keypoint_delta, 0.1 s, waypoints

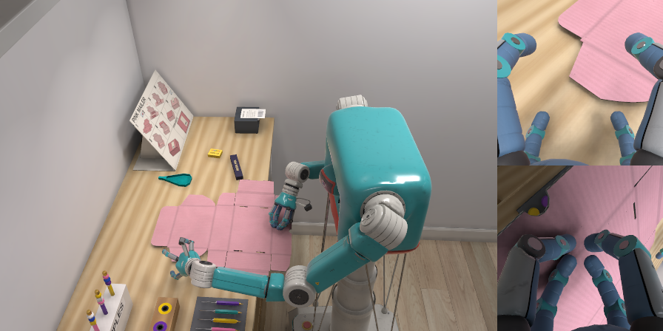R 41 1328 1235, -38 71 -59, -86 -50 -4, 16, tips 0 -15 123, 15 0 123, 0 15 123, -14 0 123. L -299 1279 1061, -49 48 73, 41 -61 68, 100, tips 0 57 123, 56 0 123, 0 -57 123, -57 0 123. Base. Camera 2196, -3 64 77, 100 5 0

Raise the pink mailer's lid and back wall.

R500507500505502500497498499t500499500i501500500m500501500r499500500 L498509502498499502499504493t500500501i500500500m500500500r500500500 B501500500
